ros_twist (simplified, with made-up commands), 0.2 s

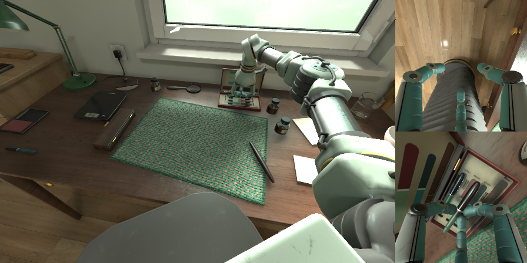R 651 -491 795, 18 -12 -98, -82 52 -22, 10, tips 0 -17 133, 10 7 131, -7 5 131. L 326 404 901, 0 0 -100, 100 0 0, 71, tips 0 44 147, 37 -22 147, -37 -22 147. Base. Head -23 46. Camera 99 -31 1251, 64 -27 -72, -39 -92 0

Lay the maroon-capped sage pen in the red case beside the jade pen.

right_twist: {linear: {x: 0.010, y: -0.003, z: -0.080}, angular: {x: 0.00, y: 0.00, z: 0.00}}
right_gripper: {position: 0.000}
right_thumb: {thumb_x: 0.000, thumb_y: 0.000, thumb_z: 0.000}
right_index: {index_x: 0.000, index_y: 0.000, index_z: 0.000}
right_middle: {middle_x: 0.000, middle_y: 0.000, middle_z: 0.000}
left_twist: {linear: {x: 0.000, y: 0.000, z: 0.000}, angular: {x: 0.00, y: 0.00, z: 0.00}}
left_gripper: {position: 0.072}
left_thumb: {thumb_x: 0.000, thumb_y: 0.000, thumb_z: 0.000}
left_index: {index_x: 0.000, index_y: 0.000, index_z: 0.000}
left_middle: {middle_x: 0.000, middle_y: 0.000, middle_z: 0.000}
cmd_vel: {linear: {x: 0.000, y: 0.000}, angular: {z: 0.00}}
head: {pan: 0.00, tilt: 0.00}
